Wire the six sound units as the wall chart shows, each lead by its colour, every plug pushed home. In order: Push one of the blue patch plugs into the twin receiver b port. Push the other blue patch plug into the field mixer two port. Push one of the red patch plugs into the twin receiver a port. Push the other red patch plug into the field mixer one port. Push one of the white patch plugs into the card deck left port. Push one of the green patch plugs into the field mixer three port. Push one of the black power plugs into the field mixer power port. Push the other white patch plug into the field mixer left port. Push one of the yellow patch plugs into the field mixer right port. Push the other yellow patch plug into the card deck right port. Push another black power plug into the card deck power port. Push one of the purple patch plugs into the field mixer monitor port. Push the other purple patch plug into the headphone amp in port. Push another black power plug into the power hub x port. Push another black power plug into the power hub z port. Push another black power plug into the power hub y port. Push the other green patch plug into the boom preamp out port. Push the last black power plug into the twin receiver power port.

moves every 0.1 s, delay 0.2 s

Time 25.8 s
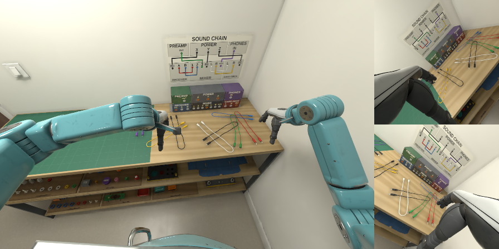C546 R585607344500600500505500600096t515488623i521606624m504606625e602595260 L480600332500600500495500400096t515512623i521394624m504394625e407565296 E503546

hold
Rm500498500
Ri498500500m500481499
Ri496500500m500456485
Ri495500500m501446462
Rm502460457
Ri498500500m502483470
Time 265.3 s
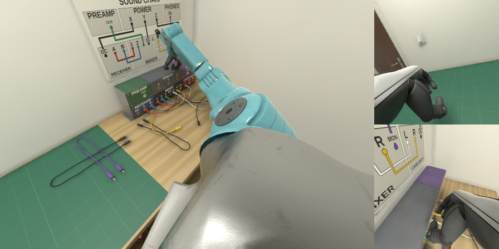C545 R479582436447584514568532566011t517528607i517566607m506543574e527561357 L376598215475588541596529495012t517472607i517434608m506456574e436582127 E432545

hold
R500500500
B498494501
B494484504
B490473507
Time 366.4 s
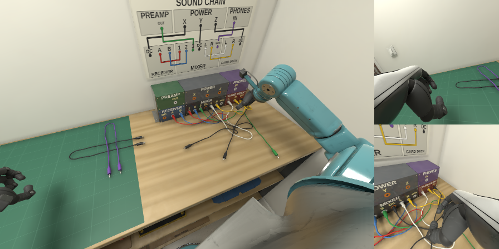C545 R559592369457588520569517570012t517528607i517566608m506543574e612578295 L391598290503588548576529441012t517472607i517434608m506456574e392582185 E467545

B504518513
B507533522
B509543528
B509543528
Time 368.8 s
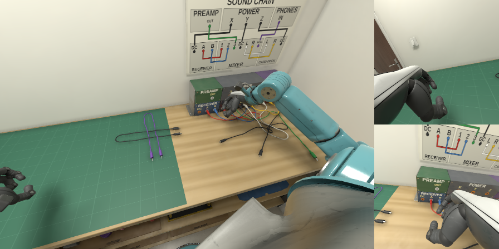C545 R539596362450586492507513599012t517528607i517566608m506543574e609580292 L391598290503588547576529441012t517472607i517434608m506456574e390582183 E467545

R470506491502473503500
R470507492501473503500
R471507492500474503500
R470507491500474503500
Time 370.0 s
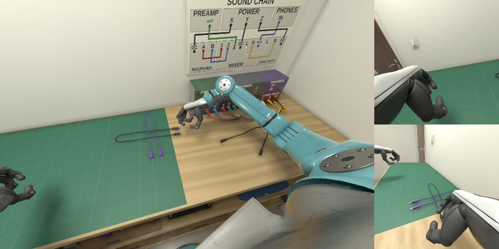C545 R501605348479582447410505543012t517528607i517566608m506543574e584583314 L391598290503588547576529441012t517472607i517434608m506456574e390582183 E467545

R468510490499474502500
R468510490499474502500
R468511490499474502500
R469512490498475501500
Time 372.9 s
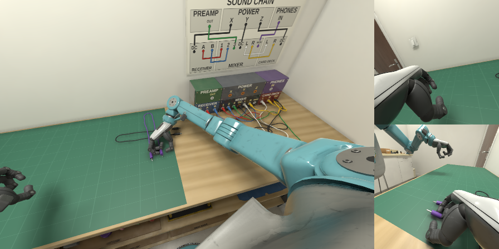C545 R476628333518579442405500469012t518528606i517566607m506543573e538584320 L391598290503588547576529441012t517472607i517434608m506456574e390582183 E467545

R500504499499501499500
R501504499m500500501
Ri500501500
Rt500502500
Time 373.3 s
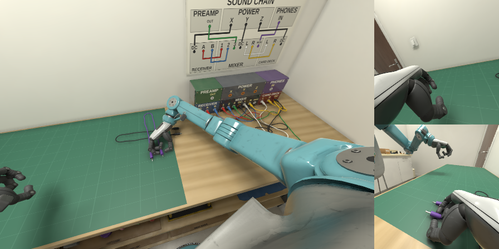C545 R476628333518579441405500470007t518531606i518563608m507544574e538584320 L391598290503588547576529441012t517472607i517434608m506456574e390582183 E467545

Rt500502500
Rt500502500
Rt500503500
hold
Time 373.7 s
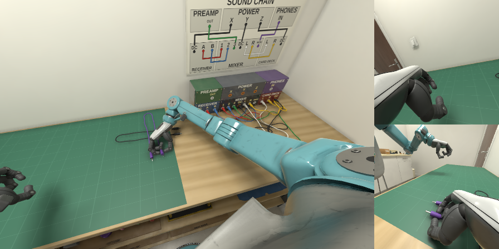C545 R476628333518579441405500470005t518534606i518564608m507544574e538584320 L391598290503588547576529441012t517472607i517434608m506456574e390582183 E467545

hold
Rt499501500
hold
Rt499501500
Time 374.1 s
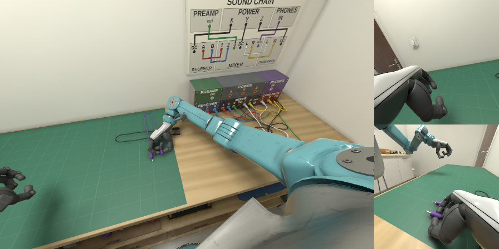C545 R476628333518579441405500470003t518536606i518564607m507544574e538584320 L391598290503588547576529441012t517472607i517434608m506456574e390582183 E467545

Rt500501498i501495498
Rt501512491i503485492m500500498
Rt503522484i505477485m500500497
R501500499t503524483i504478485m500500497
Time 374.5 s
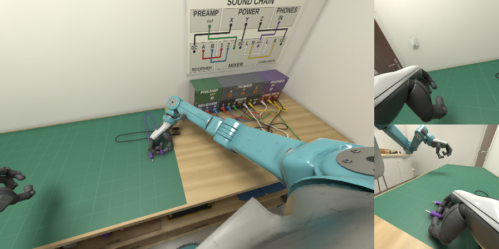C545 R476629333518579441405500470000t518537605i518562607m507544573e538584320 L391598290503588547576529441012t517472607i517434608m506456574e390582183 E467545

R501497499i504478485m500500497
R500492500t503523484i504479487m500500497
R500488500t503519488i503482490m500500497
R500484500t503515490i503485492m500500497
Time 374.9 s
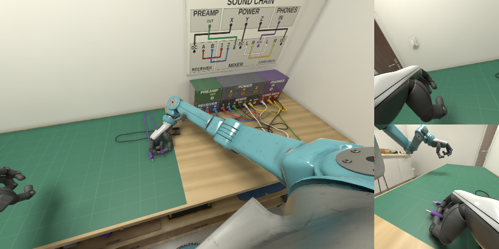C545 R477628332519579441405500470000t518539604i519559605m507544570e538584320 L391598290503588547576529441012t517472607i517434608m506456574e390582183 E467545

R500482500t502512493i502487494m500500497
R500486500t502509495i502490495m500500497
R500493500m500500497
hold
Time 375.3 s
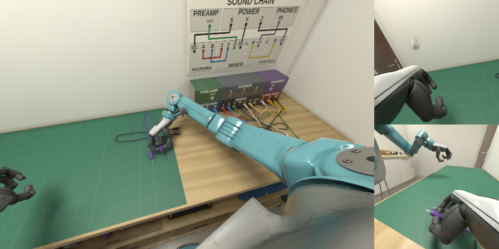C545 R476622332519579441405500470000t519539605i518560607m507544566e540583321 L391598290503588547576529441012t517472607i517434608m506456574e390582183 E467545

Rt501510494i501489494m500501498
hold
R499496500
R498489500
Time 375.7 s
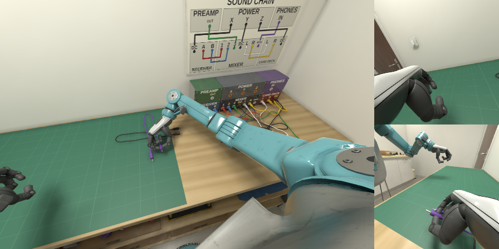C545 R477620332519579441405500470000t519539605i518560607m507545562e540583321 L391598290503588547576529441012t517472607i517434608m506456574e390582183 E467545

R497479500500502500500
R497471501501507499500
R501466503501513499500
R508463506501519499500t501511494i503488493m500500501e533500504
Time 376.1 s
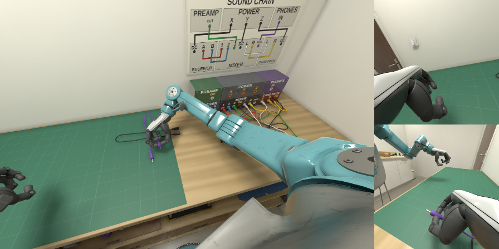C545 R475614332517579441404501472000t519539604i518560607m507545562e540582322 L391598290503588547576529441012t517472607i517434608m506456574e390582183 E467545

R517465509501523498500
R524470511501525498500t501514492i502485491
R529477512501525498500t502517490i501483489
R531482512501525497500t503519487i500481486
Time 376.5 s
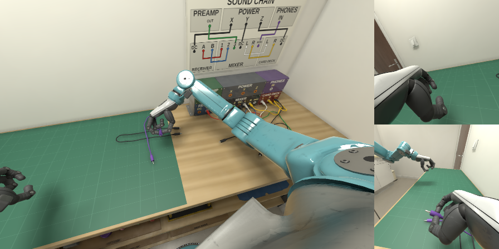C545 R478600335504580440400503497000t519539605i521560607m507545563e553582323 L391598290503588547576529441012t517472607i517434608m506456574e390582183 E467545

R531487513500525497500t504521485i502479484
R530490512500526497500t505523483i505477483
R530493512500526497500t504522485i504478485
R530496511499526497500t504519489i504481488m500500499
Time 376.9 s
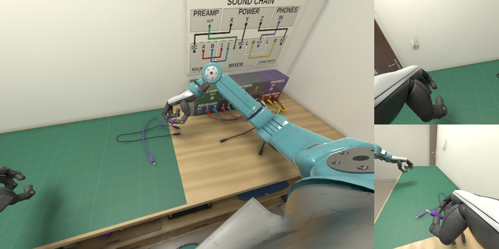C545 R492591341483581445408507539000t518539604i519559606m507545563e572581321 L391598290503588548576529441012t517472607i517434608m506456574e390582183 E467545

R529499511499526497500t504519488i505480487
R528500511499526497500t503516490i504483489
R528500510499526497500t502513493i503486492m500501499
R528502509499526497500t502509496i502490494
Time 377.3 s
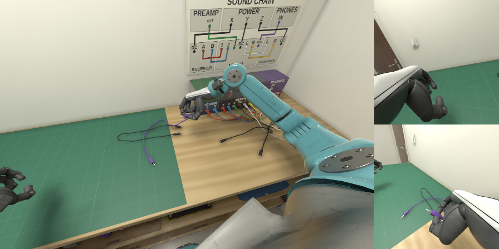C545 R504590346466582454431511571000t518539604i518559606m507545562e590578314 L391598290503588548576529441012t517472607i517434608m506456574e390582183 E467545

R528503509498526497500
R527503509498526497500m500500501e519496483
R527503509498526497500
R527503509497526498500t502513493i503487492m500499501
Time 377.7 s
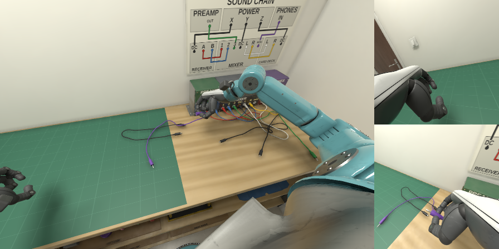C545 R516591351454583468464515592000t519539605i518560607m507546561e603573306 L391598290503588548576529441012t517472607i517434608m506456574e390582183 E467545

R527503508497526498500t502516491i504484490
R527503508497526498500t502518489i503482488
R527503508497527498500t503520486i503480485
R527503508497527498500t503522485i505478484
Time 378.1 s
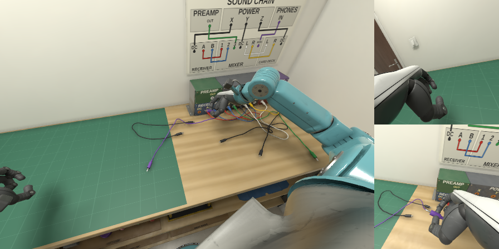C545 R527592355447584485502519598000t518539605i519560607m507545562e608574300 L391598290503588547576529441012t517472607i517434608m506456574e390582183 E467545

R527503509497526498500t504523484i506477483
R527503509497526499500t504524484i506476483
R528504509497526499500
R529504510496526499500
